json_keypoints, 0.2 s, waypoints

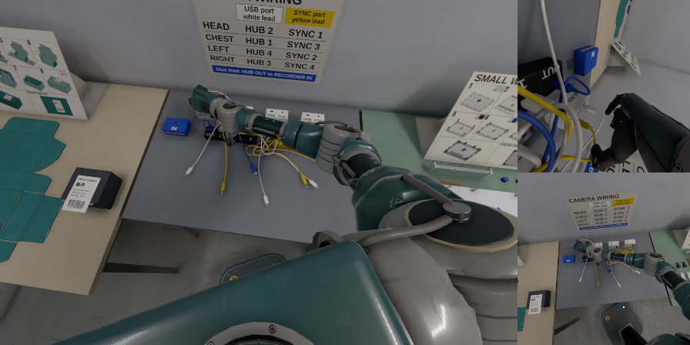R 723 -30 116, 86 -28 -43, 32 95 1, 41, tips 15 8 116, 15 84 117, 7 43 74, -10 40 66, -21 39 60. Base. Head -18 65. Camera 113 -20 741, 39 -13 -91, -31 -95 0
{"arm": {"points": [620.0, 4.0, 167.9, 713.1, -58.7, 115.6, 732.3, -0.9, 116.0], "thumb": [15.3, 7.9, 115.5], "index": [14.7, 84.1, 116.9], "middle": [6.7, 43.3, 73.7], "ring": [-9.8, 40.4, 66.0], "little": [-21.0, 38.7, 59.9]}, "base": [0.0, 0.0, 0.000], "head": [-0.316, 1.142]}

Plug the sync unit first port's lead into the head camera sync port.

{"arm": {"points": [609.8, 4.5, 175.1, 702.7, -59.0, 123.2, 722.2, -0.6, 123.4], "thumb": [13.3, 8.9, 111.6], "index": [15.7, 82.1, 112.9], "middle": [6.7, 43.3, 73.8], "ring": [-9.8, 40.3, 65.5], "little": [-20.7, 38.6, 59.9]}, "base": [0.0, -0.2, -0.002]}
